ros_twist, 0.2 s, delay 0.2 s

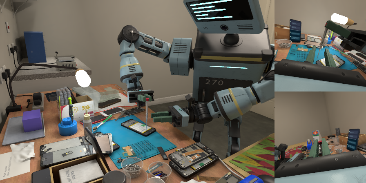R 548 -313 916, 82 54 21, 55 -83 -1, 12. L 541 -277 837, 50 -86 0, -86 -50 0, 29. Camera 1232 -104 1169, -90 -33 -30, -34 94 0

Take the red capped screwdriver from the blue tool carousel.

right_twist: {linear: {x: 0.000, y: -0.001, z: 0.000}, angular: {x: 0.00, y: 0.00, z: 0.00}}
right_gripper: {position: 0.000}
left_twist: {linear: {x: 0.039, y: -0.068, z: -0.002}, angular: {x: 0.03, y: 0.01, z: 0.00}}
left_gripper: {position: 0.023}
